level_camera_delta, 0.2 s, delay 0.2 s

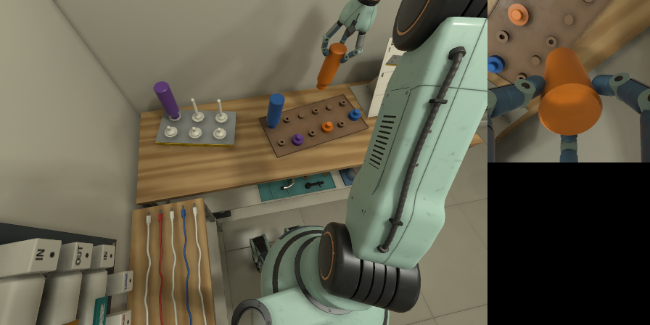R 304 421 604, -9 100 4, -52 -8 85, 49, tips 0 -33 146, 29 17 146, -27 16 146. Base. Head -14 64. Camera 1507, 0 90 44, 100 0 0

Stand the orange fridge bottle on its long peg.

R398484489500511500485t500516494i480489492m519488492 B500500500
